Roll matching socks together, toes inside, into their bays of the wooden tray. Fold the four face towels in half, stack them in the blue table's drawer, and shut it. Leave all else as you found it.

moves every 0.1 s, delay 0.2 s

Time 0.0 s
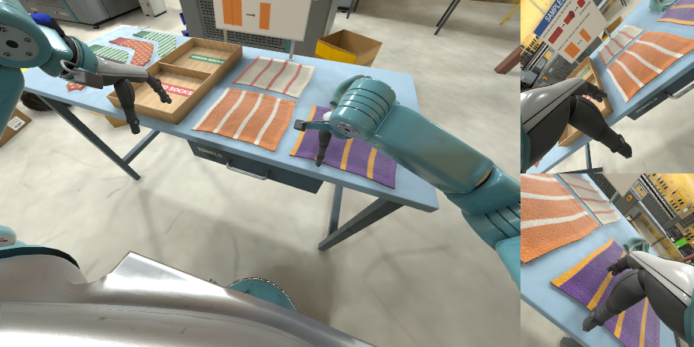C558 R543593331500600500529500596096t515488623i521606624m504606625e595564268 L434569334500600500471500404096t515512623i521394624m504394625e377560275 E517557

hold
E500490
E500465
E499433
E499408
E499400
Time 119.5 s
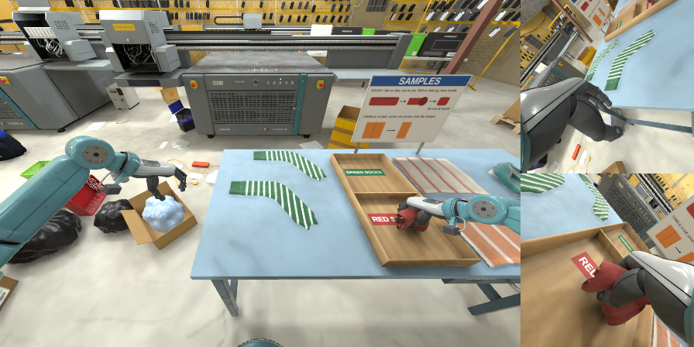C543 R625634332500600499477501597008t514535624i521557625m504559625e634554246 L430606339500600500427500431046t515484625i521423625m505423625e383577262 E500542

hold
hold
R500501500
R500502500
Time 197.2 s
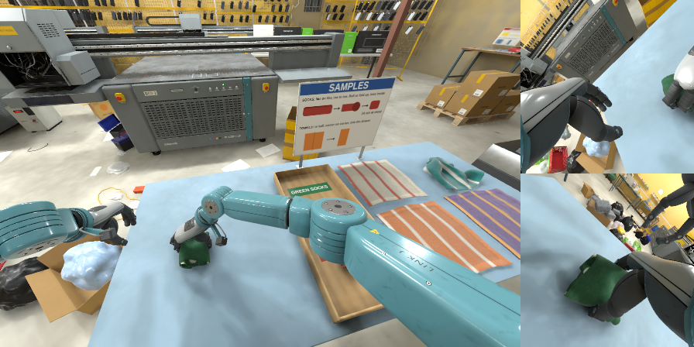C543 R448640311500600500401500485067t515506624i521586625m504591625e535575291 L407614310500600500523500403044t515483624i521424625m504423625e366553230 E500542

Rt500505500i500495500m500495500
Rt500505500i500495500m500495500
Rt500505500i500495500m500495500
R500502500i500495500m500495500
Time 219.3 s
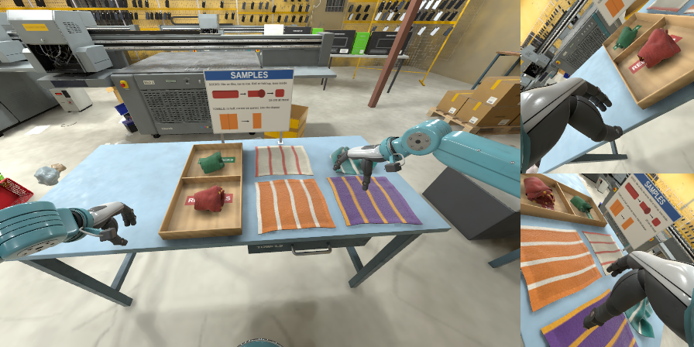C543 R574601354499600500447499585096t515491624i521603625m504603625e622551270 L407614309500600500523500403044t515483624i521424625m504423625e365553230 E500542

B486459507
B487464506
B488469505
B490474504
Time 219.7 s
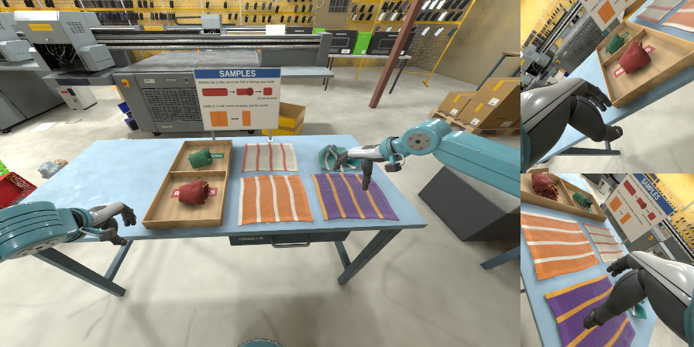C543 R574601354499600501447499585096t515491624i521603625m504603625e622551271 L407614310500600500523500403044t515483624i521424625m504423625e365553230 E500542

B493479503
B495485502
B496491502
B498496501
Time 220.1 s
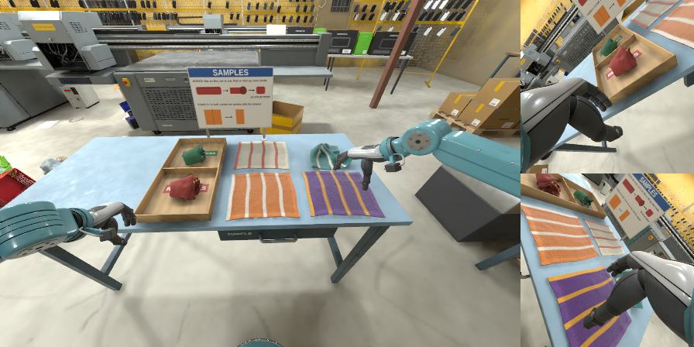C543 R574601354499600501447499585096t515491624i521603625m504603625e622551271 L407614310500600500523500403044t515483624i521424625m504423625e365553230 E500542

hold
hold
hold
hold
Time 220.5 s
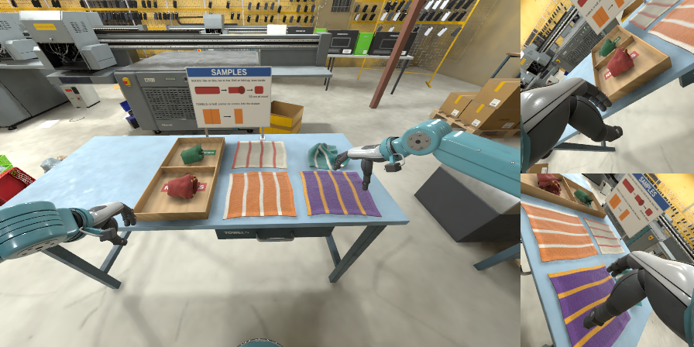C543 R574601353499600500447499585096t515491624i521603625m504603625e622551270 L407614309500600500523500403044t515483624i521424625m504423625e366553230 E500542

R494501498500502500500t500504501i500497501m500499500 L505500503t500498500i500502500m500502500
R488504497500504500500t500509501i500491501m500493500 L512500507500501500500t500496500m500501500
R481506496500505500500t500514501i500486501m500488500 L520501511t501490498i500506499m500503499
R477508496500506500500i500489500m500488500 L525501512500502500500t500497500i500502500m500501500
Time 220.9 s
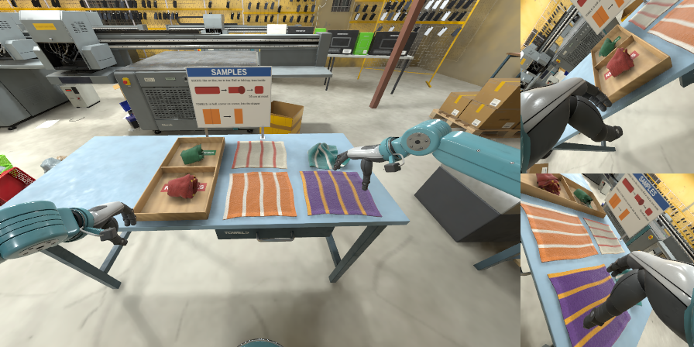C543 R573601353499600500448499586096t515491624i521602625m504602625e622551271 L407614310500600500523500403044t515483624i521424625m504424625e366556230 E500542

R476509495500507500500t500509500i500491500m500488500 L528501514500502500500t500501500i500499500
R476509495500507500500t500509500i500491500m500488500 L528501514500502500500
R477509495500507500500t500510500i500490500m500488500 L527501514500502500500
R477510495499507500500t500509500i500490500m500489500 L527502514500502500500t500502500
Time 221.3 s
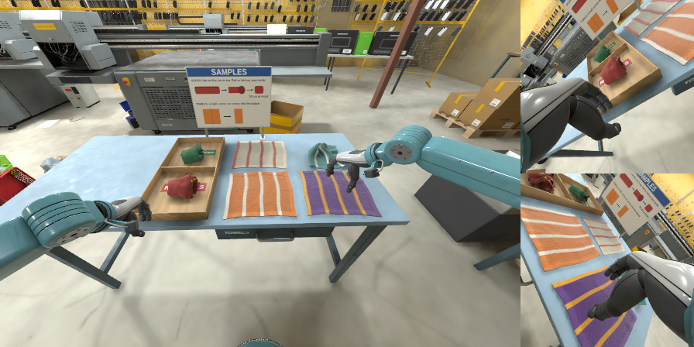C543 R564604351500600500456499590069t515505625i521588626m504589625e620553273 L417614315500600500520500402036t515478624i521427625m504425625e373575237 E500542

R477511496500507500500t500508500i500496500m500495500 L527503514500502500500
R478511496500507500500t500498499m500499499 L526503514500502500500
R479511496500507500500t500507499i500493499m500496499 L526503513500502500500
R479512496500506500500t500501500i500497500m500498500e488505511 L526503513500502500500
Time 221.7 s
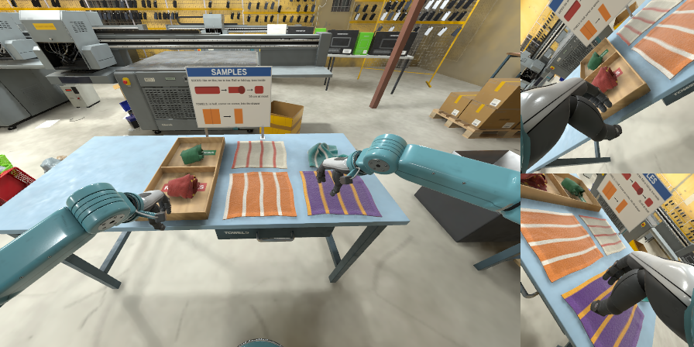C543 R553609349500600500467500595045t515516625i521577626m504576626e615557278 L431615322500600500517500401040t515481624i521425625m504425625e384588251 E500542

R481513497500506500500t500505499i500495499 L526503514501503500500
R481512498500506500500t501515497i500491498m500495499 L526504514
R481514497500506500500t500501500i500501500m500501500 L526504514500502500500
R482514498500506500500m500501500 L526505514500503500500
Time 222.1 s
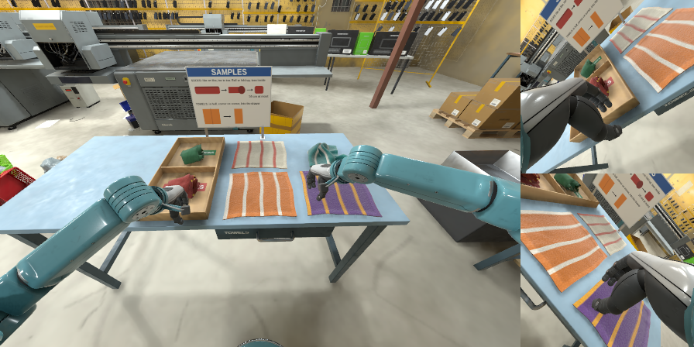C543 R545614348500600500476500597040t515519624i521573626m504574625e611559281 L440616327500600500514500401040t515481624i521425625m504425625e391592257 E500542

R484514499500505500500 L526507513501503500500
R484514499501505500500 L525510512501502500500
R485515498501505500500 L524512512501502500500
R486515498502504500500 L523515512502503500500
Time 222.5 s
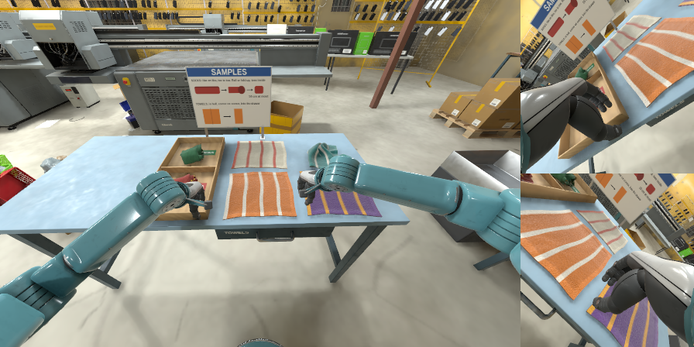C543 R538619347500600500484500599038t515521624i521573625m504574625e605563285 L452619333500600500510500401040t515481624i521425625m504425625e401595265 E500542

R488516499502504500500 L522517511
R489516499502504500500 L520517511502502500500
R490515499502504500500 L519517510503502500500
R491513499502503500500 L517516509503502499500
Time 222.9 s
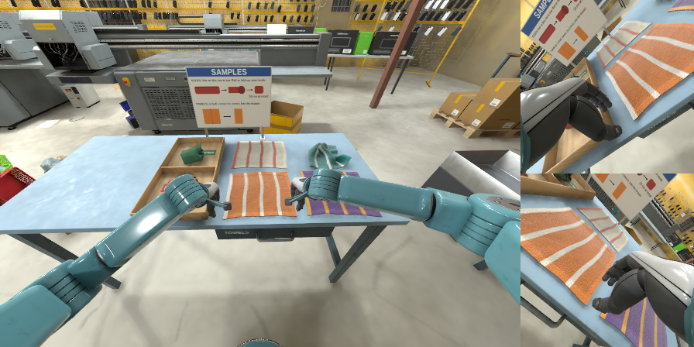C543 R532626346500600502491498600039t515520624i521574626m504574625e599569287 L462625339499600502507502400040t515481624i521425625m504425625e409598268 E500542

R494510499501502500500 L513512506e508501503
R496507499501501500500 L508508504501501500500
L504504503
R499501500
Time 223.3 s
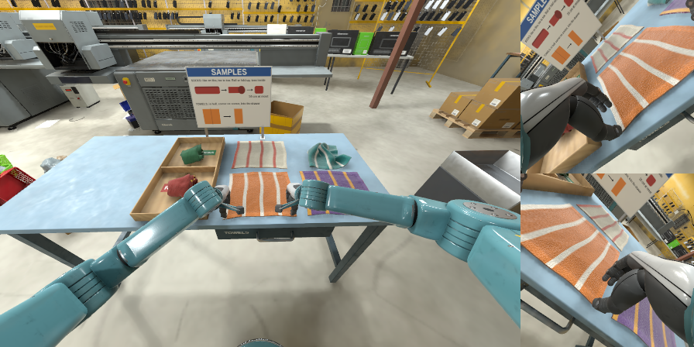C543 R528632346500600505496495600039t515520624i521574626m504574625e595573288 L469632343500600505505505400040t515481624i521425625m504425625e415600270 E500542

hold
hold
hold
hold
R500503501 L500503500
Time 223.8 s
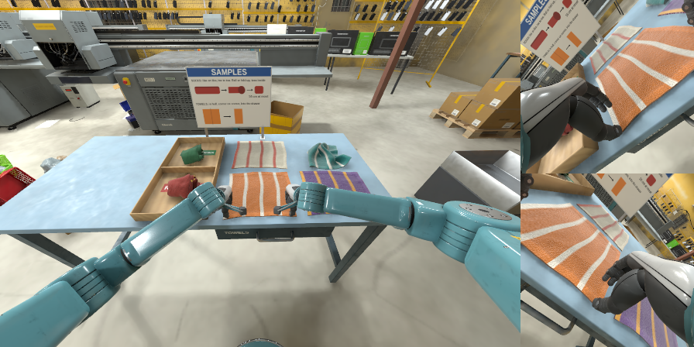C543 R527633346500600505496495600039t515520624i521574626m504574625e594574288 L470633344500600505504505400040t515481624i521425625m504425625e415600270 E500542

R500506501500501500500e499499501 L501506501
R500509502 L501509501
R501510503 L501510502
R501511502 L501510502
R501509503 L501510502
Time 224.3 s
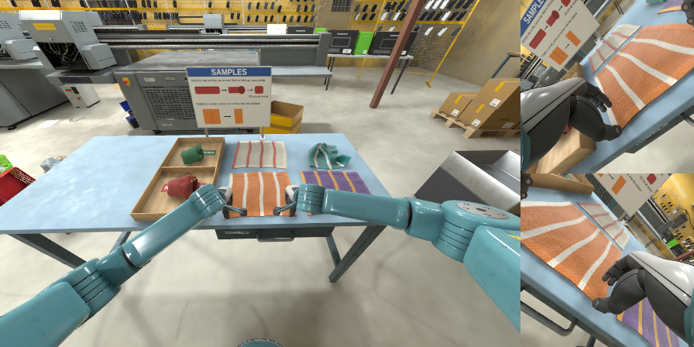C543 R527635346500600505497495600039t515520624i521574626m504574625e594574288 L470635344500600505504505400040t515481624i521425625m504425625e416600270 E500542

R500507502 L501507501
R500505501 L500505501
hold
R500501500
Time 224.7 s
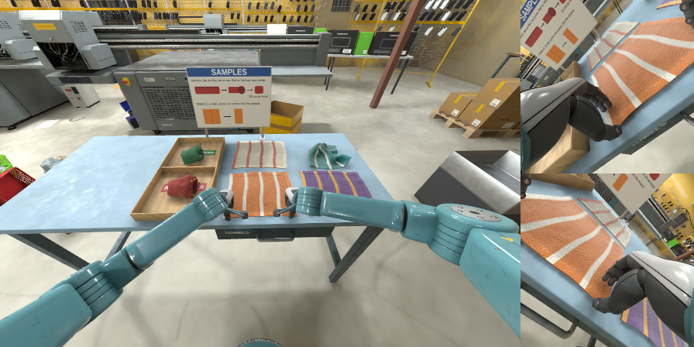C543 R528639347500600505497495600039t515520624i521574626m504574625e593576288 L471639345500600505504505400040t515481624i521425625m504425625e417601269 E500542

hold
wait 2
R500501500 L500501500
R500502500 L500503500
R500503500 L500504500
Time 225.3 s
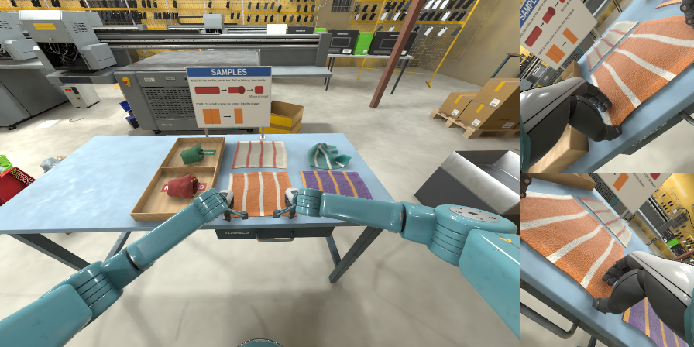C543 R528640348500600505497495600039t515520624i521574626m504574625e592576287 L471640345500600505504505400040t515481624i521425625m504425625e417601269 E500542

R500503500 L500504500499501500500
Rt500499500 Li500501500
hold
Rt500499500
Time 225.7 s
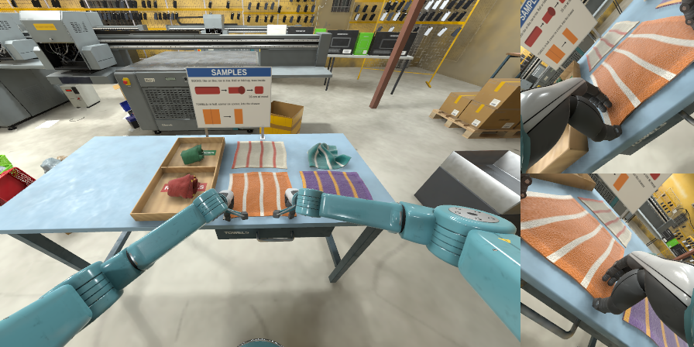C543 R528640348500600506497494600039t515520624i521574626m504574625e592576288 L471640345500600505503505400040t515481624i521425625m504426625e417601269 E500542

R500503500 Lt501500501
hold
Ri500501500
hold
Rm499501501 Lt501500500
R500503501t500502501i500497500m500498501 Lt501496500i500502500m500502500
R500503502t500504500i500495500m500495500 L500504501501500500500t501494500i500504500m500505500
R500503503501500500500t500505500i500495500m500495500 L500504502i500504500
R501504503t501506500i500495500m500494500 L499504503501499500500i500504500m500504500
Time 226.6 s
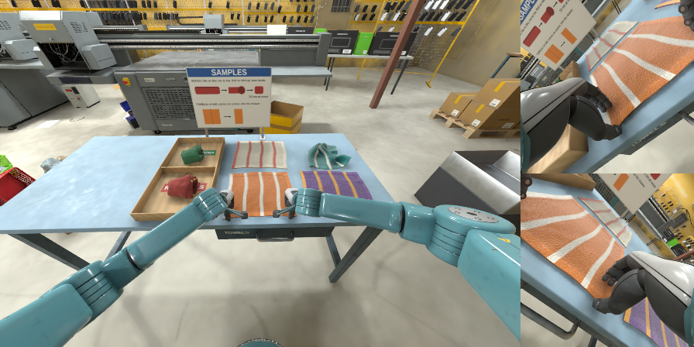C543 R527640348500600505497495600038t515520625i521572626m504572626e592576288 L471640345500600505503505400037t515480625i521427625m504428625e417601269 E500542

R501503503501500500500t500506500i500494500m500495500 L499504504502499501500t500494499i500504500m500505500
R501503504m500495500 L499504504502500501500t500494499i500504500
R501503504501500500500t500506500i500494500m500494500 L499504504i500504500m500504500
R500503504502500500500t500506500i500494500m500495500 L499503504502500500500t500496500i500504500m500504500
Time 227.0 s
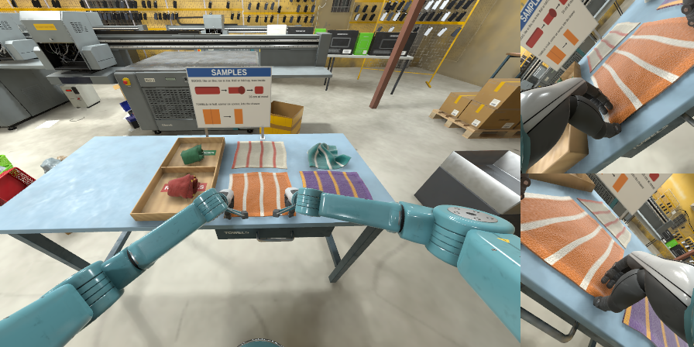C543 R527640349500600507496493600026t515524625i521566626m504566625e592576288 L471640346500600507503507400027t515475624i521432625m504433625e417601269 E500542

R500503504502501500500t500506500i500494500m500495500 L500503503t500496500i500504500m500504500
R501503503503501500500t500506500i500494500m500494500 L499503503503500500500i500504500m500504500
R501503503503500500500t500507500i500494500m500495500 L499503504503500500500t500496500i500504500m500504500
R501503503503500500500t500507500i500494500m500495500 L499504503503500501500t500496500i500504500m500504500
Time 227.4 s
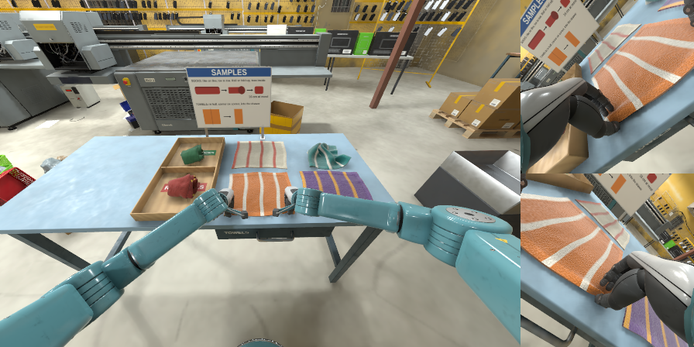C543 R527640351499600510497490599015t515530625i521559626m504560626e592577288 L471640348500599510503510401019t515472624i521437625m504438625e417601269 E500542

R501503504504500500500t500508499i500493499m500494499 L500504503504500501500t500495500i500504500m500504500
R501503503505500500500t500508499i500493499m500494499 L500504502505500500500t500495500i500505500m500504500
R501503502505500500500t500508499i500494499m500494500 L499504502505500500500t500495500i500505500m500504500
R501503501504500500500i500494499m500495500 Lt500495500i500505500m500504500
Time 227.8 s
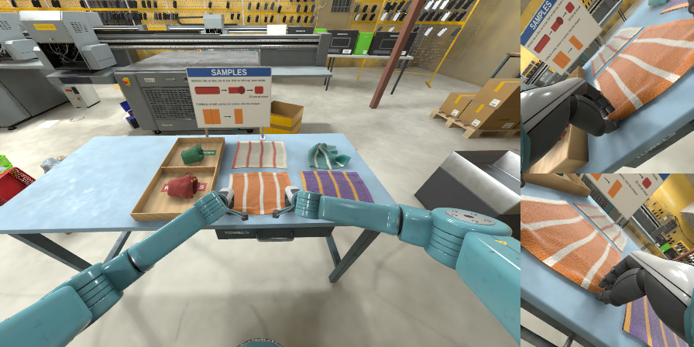C543 R527640352499599514497486599004t515535625i521553626m504554625e592578287 L471640349500599515503515401012t515469624i521441625m504442625e417602269 E500542

Rt500503499m500495500 L499504501t500494499i500507499m500505500
Rt501512496i499492497m500497498 L499504501t500493499i500508499m500505500
Rt502526490i498484493m501493496 Lt500497499i500504499m500505500
Rt504539482i497477488m501489493 Lm500506499
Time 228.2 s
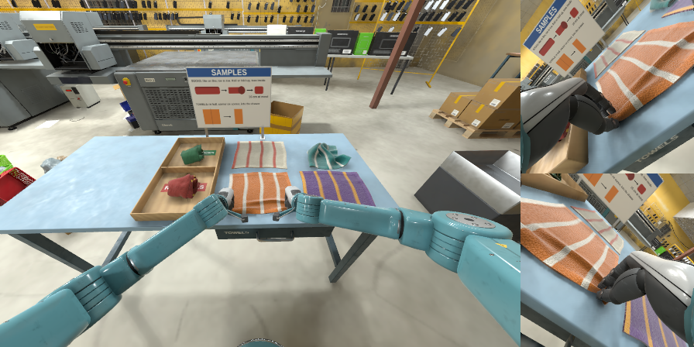C543 R527639352499598519497481598000t515535626i521550626m504549626e592579286 L471639349500598518503518402008t515468625i521444627m504447626e417602267 E500542

Rt505541479i497476487m501489493 Lt501490497i499509497m500503498
Lt502476492i498518493m501506496
Rm499488493 Lt504464485i498525489m501510494
Lt505461482i498527487m501511494
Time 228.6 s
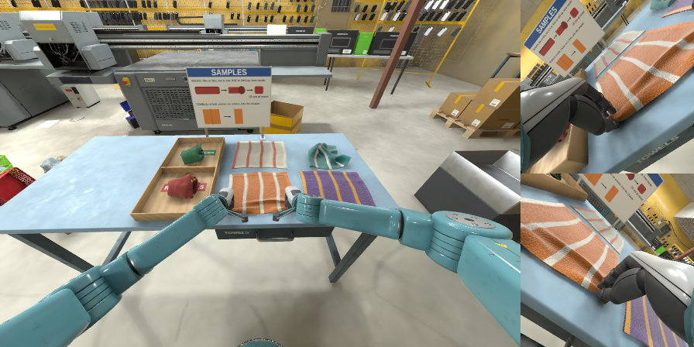C543 R527640352499598519497481598000t515538625i522550626m506550625e592579286 L471639349500598518503518402005t515468625i521446626m504450625e417602267 E500542

hold
hold
Rt505539480 Lt504463482i498524487
Lm498511494
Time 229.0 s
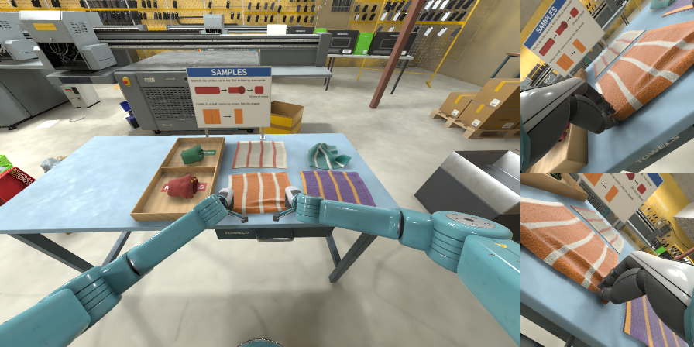C543 R527640352499598519497481598000t515538625i522550626m505550625e592579286 L471640349500598518503518402000t516465625i521449626m507450625e417602267 E500542

R501500497499500499500 L500500496
R501497493 L500497492500499501500i497525487
R501492488 L500492487m500511494
R500488484 L500489483
R501487482499500499500 L500488482t504463481m501511494
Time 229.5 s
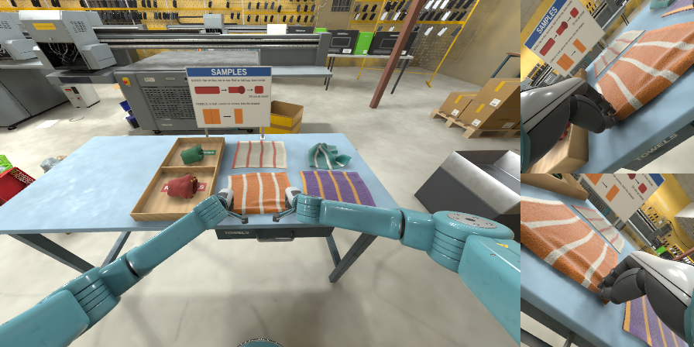C543 R527639350499598518497482598000t515538625i522550626m505550625e594578285 L471638347499598518504518402000t516465625i521449626m505451624e416603265 E500542

R501488482 L501489482499500500500t504462481i496526487
R501490481499500500500 L501490481
R500491480498500500500 L500491480498500500500
R500492480e506496499 L500492480m500511494
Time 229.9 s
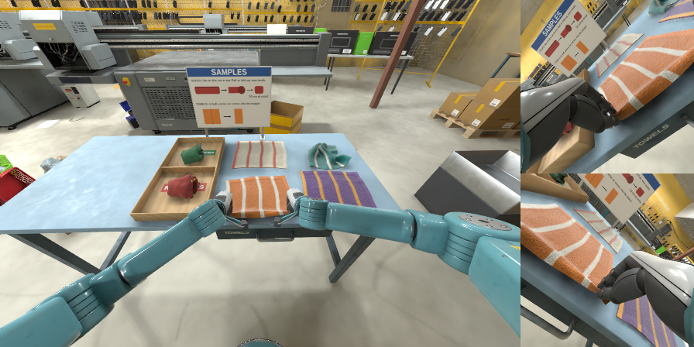C543 R528634343500598518497483598000t515538625i522550626m505550625e597578284 L471634340499598518504518402000t517465625i522449626m504453624e414604263 E500542

R500492480 L501492480
R501490482498500500500 L501489483498500500500t503460481
R501487487497500500500 L501487487497500500500e498497504
R500485498496500500500 L500485498496500500500e502493511
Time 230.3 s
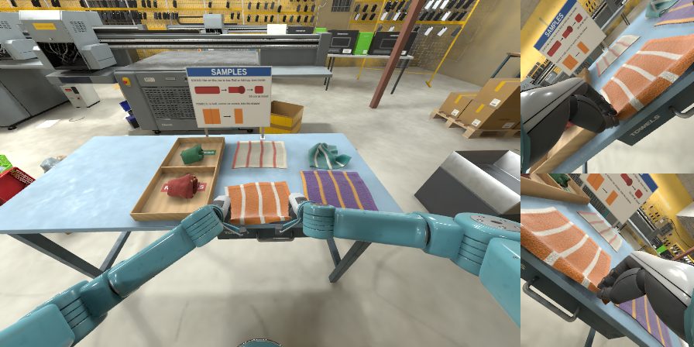C543 R528630334500599516497484599000t515538625i522550626m505550625e600576283 L471630331499599517504517402000t517466625i522450625m505453624e412605260 E500542

R499485510494500500500 L499485510494500500500i496526486
R499489518494500500500 L499489518494500500500t503460480
R499495521494500499500 L500494521494500500500
R499499523495500499500 L500499522495500500500
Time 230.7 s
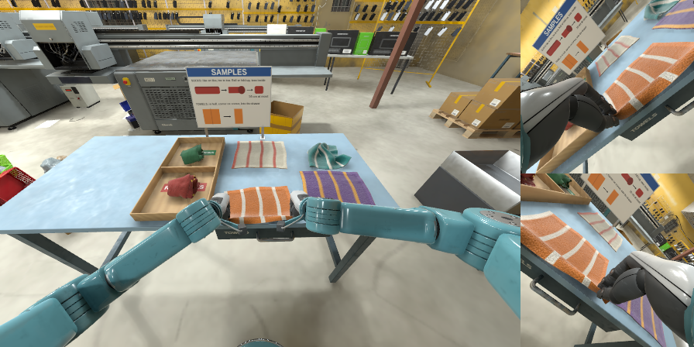C543 R528624333500599510497490599000t515538625i522550626m505550625e600573284 L471624330499599511504511401000t517465625i522450626m505453625e413603264 E500542

R499502522496500500500 L499502522496500500500
R500504522497500500500 L499505522497500500500
R500506522497500500500e490496507 L500506522497500500500
R500508521497500500500e490496507 L499507521497500500500
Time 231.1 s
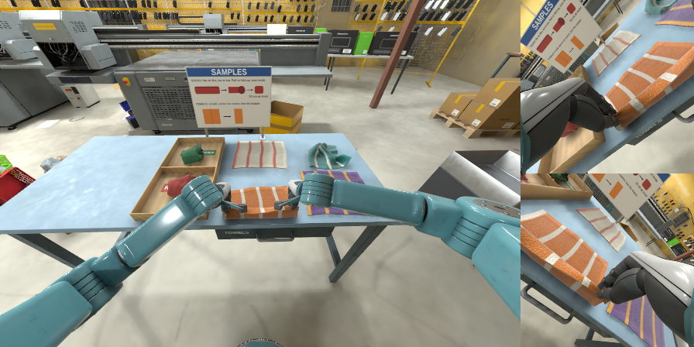C543 R528623342501600502497498600000t515538625i522550626m505550625e596571288 L471623339499600503504503400000t517465625i522450626m505453625e417599271 E500542

R499510520496500500500 L499509520496500500500
R500511518496500500500 L499511518496500500500
R500511516497500500500 L499512516497500500500
R500510511498500500500 L500510512498500499500
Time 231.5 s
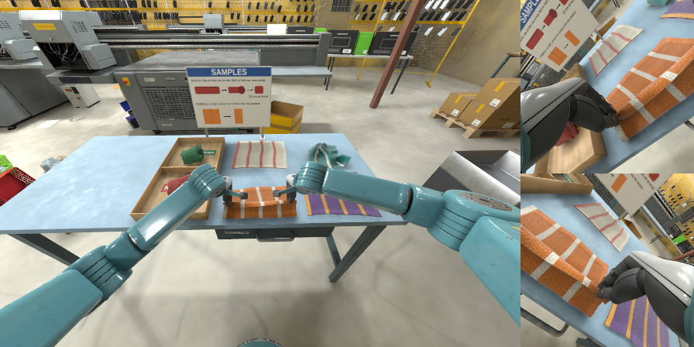C543 R527626351501600497497503600000t515538625i522550626m505550625e591570291 L471626348499600497504497400000t517465625i522450626m505453625e421597276 E500542

R500507507 L500507507
R500504503 L500503503500500500500
R500501501500500500500
hold
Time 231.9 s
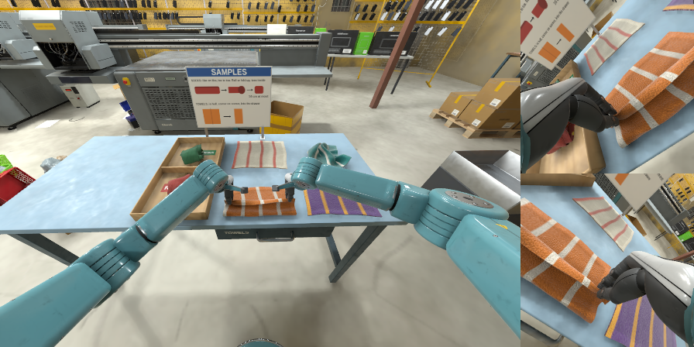C543 R527630356501600493497507600000t515538625i522550626m505550625e587571292 L470631353500600493504493400000t517465625i522450626m505453625e423596278 E500542

hold
R499500503 L499500502
R499501507499499500500 L498500505499499500500
R498501510498498500500 L497501507498499499500
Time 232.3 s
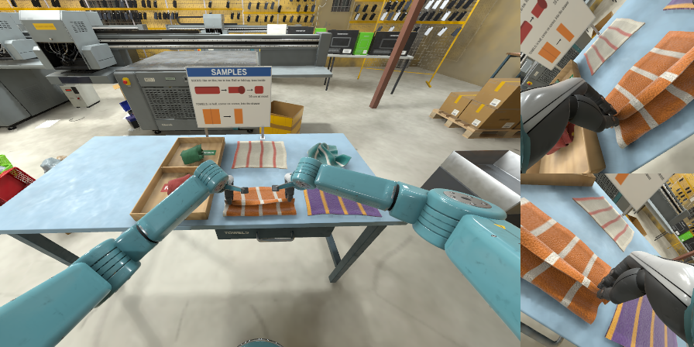C543 R527631357501600493497507600000t515538625i522550626m505550625e587571293 L470631353499600494504494400000t517465625i522450626m505453625e424595278 E500542

R497502512 L497503508498499499500
R497503513499498500500 L497504508498499500500
R497504513 L497504508499498500500
R497505512499499501500 L496505508499498500500
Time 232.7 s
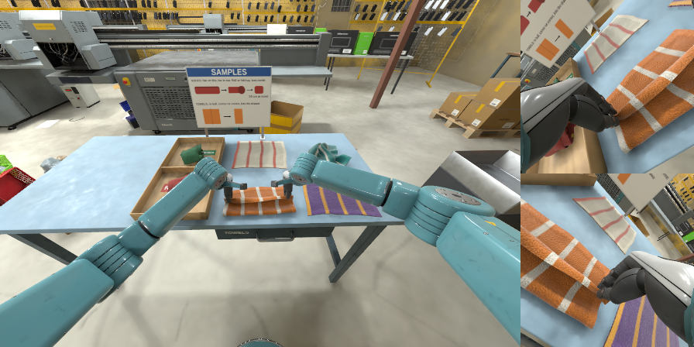C543 R526632361501600491494509599000t515538625i522550626m505550625e582571294 L469632356500600491506491401000t517465625i522450626m505453625e425594280 E500542

R497506511499498501500 L496506508
R497507511 L497507508500499500500
R497508510500499500500 L497508508500498500500
R497509509500499500500 L497508507
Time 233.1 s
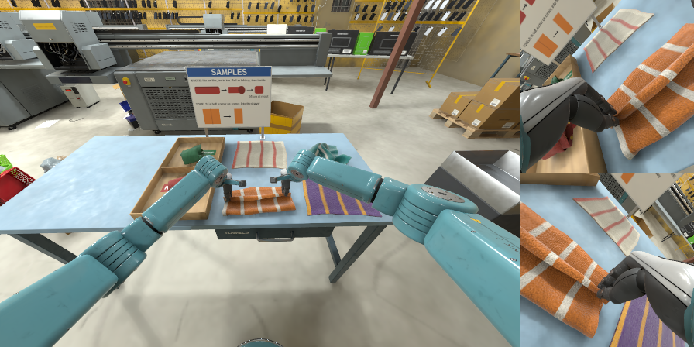C543 R525634366500599489492511599000t515538625i522550626m505550625e579571295 L468634359501599490508490401000t517465625i522450626m505453625e426593281 E500542

R497509507 L498508505
R498507505501499500500 L499506504
R499504503 L499505503500499500500
R500502502
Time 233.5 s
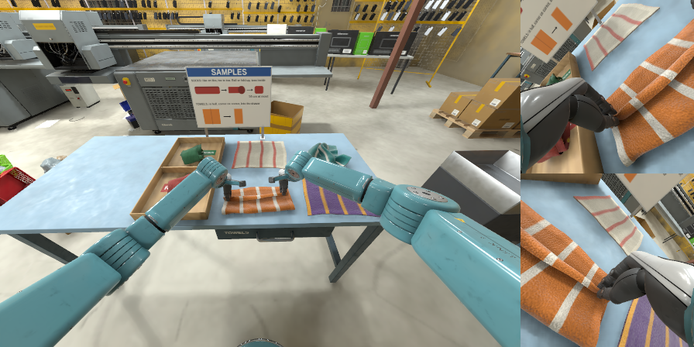C543 R523637369500599489491511599000t515538625i522550626m505550625e573572296 L467637362501599489509489401000t517465625i522450626m505453625e428593282 E500542

hold
hold
R499500501t505538480 L500501501501500500500t503461481i496525487
R499500502501500499500t503527488i498486493m499496496 L500501502502500500500t502472488i498515493m499502497
R500500503502500499500t501503497i499505499m499511499 L499501503502500500500t499495496i499495499m499487500
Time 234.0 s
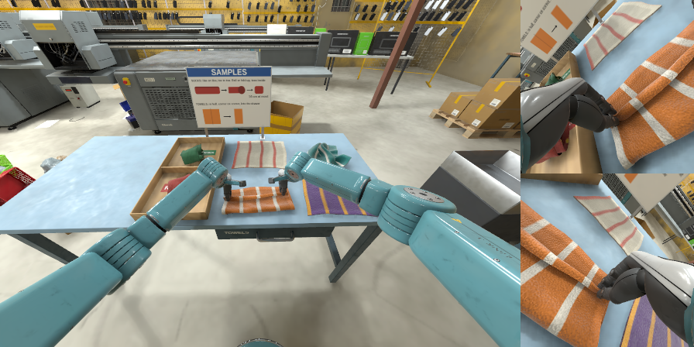C543 R523638370500599490490510599000t515538625i522550626m505550625e572572296 L467638363501599489510489401000t517465625i522450626m505453625e429592282 E500542

R500500504502500500500t500485500i499518501m499515500 L499500503502500500500t499511499i500481500m499478502
R500500504502500500500t500481500i499521500m500520501 L500500503502500500500t499515499i502481500m500481500
R500499503502500500500t501480500i500520499m500515501 L500500503502500500500t500516500i501480498m500484500
R500499503502500500500t500492500i500508499m500508500 L500499503502500500500t500508500i500492499m500493499
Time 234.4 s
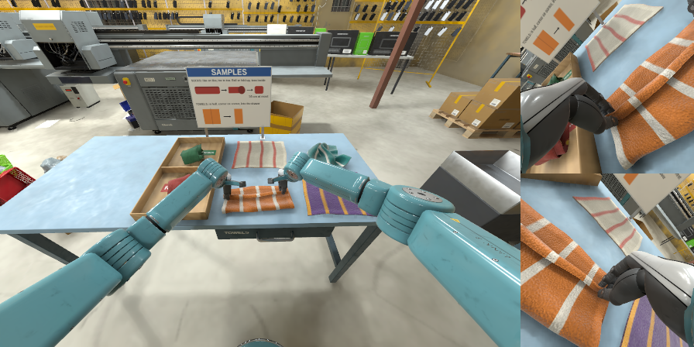C543 R523638371501600492490508599004t514538624i521556626m504558624e571572296 L466638364501600492510492401007t516465624i520444626m504442625e428593282 E500542

R500500503502500500500t500499500i500501500 L500499503502500500500t500501501i500498500m500497501
R500500503502500500500 L500499503502500500500t500499501i500502501
R500499503502500501500 L500500503502500500500
R500499503502500501500 L500500503502500500500t500499500m500501500
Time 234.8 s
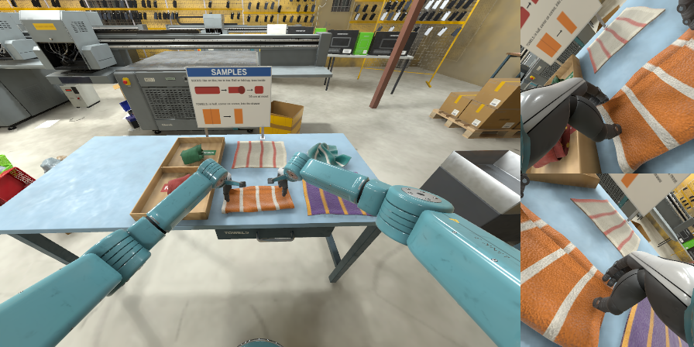C543 R523638373501600495490505599037t515521624i521573625m504572625e571573296 L466638365501600495510495401037t515479624i521427625m504428625e428593282 E500542

R499500503502500500500 L500499503502500500500
R499500503502500500500 L500499503502500500500
R500500503502500500500 L499500503502500501500
hold
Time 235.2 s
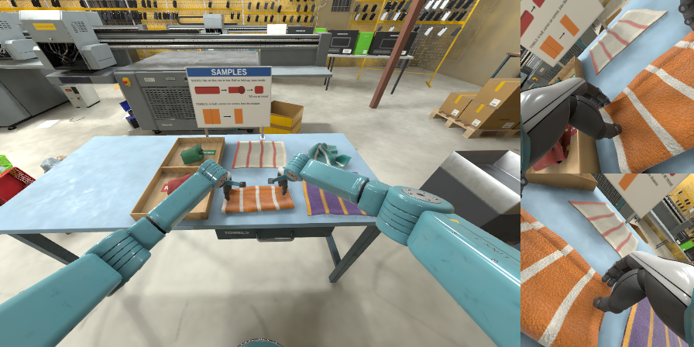C543 R523638374501600498490502599034t515522624i521572626m504572625e571573296 L466638367501600498510498401034t515478625i521428625m504428626e428593282 E500542

R500500500 L501499501501500500500
hold
L500500500
R500499501t500498500i500502500m500502501 L500500501t500502500i500498500m500497500
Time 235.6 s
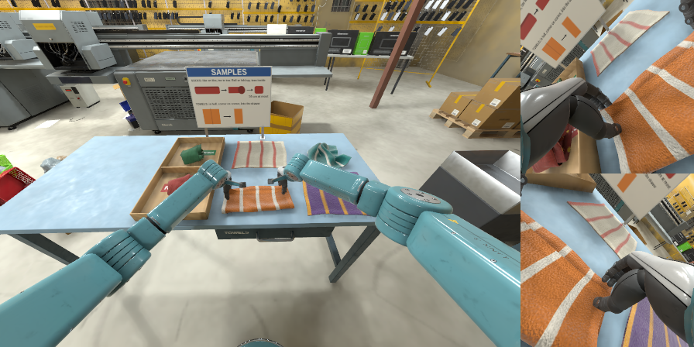C543 R523637375501600500490501600034t515522624i521572626m504572625e571573296 L466637368500600500510500401034t515478625i521429625m504429626e428593282 E500542

R500496503t500497500i500503500 L499499506t500503500i500497500
R499492506m500502500 L499496511
R500485506 L499489512500501500500
R502479503501500501500e508488504 L499482509
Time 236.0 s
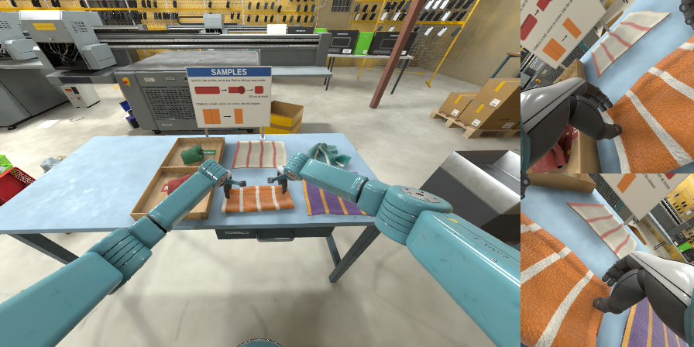C543 R523636376500600499490501600038t515520624i521574626m504573626e571573296 L466637369500600500510500401038t515480625i521426625m504426626e429593282 E500542

R504477499 L500476505
R506477496500501500500 L500474501500501500500e495490507
R507478493 L499473499e493490506
R507478490500502500500 L499476497500501500500
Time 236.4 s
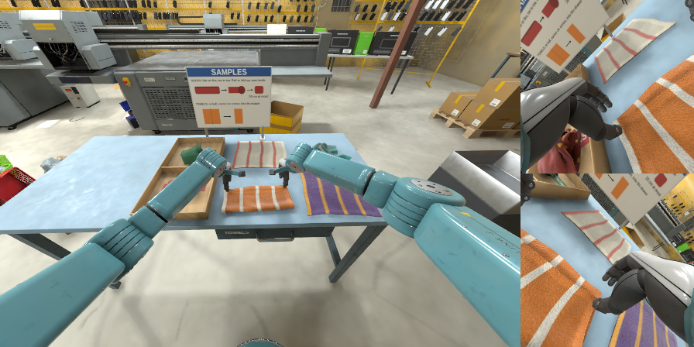C543 R524626376500600500491500600040t515519624i521574626m504574625e575567297 L466627373500600500509500400040t515481625i521426625m504426626e429587286 E500542

R509481485 L500479490500502500500
R510484481499502500500 L499483483
R509487478 L498488478499501500500
R507490477500501500500 L499491475499502500500
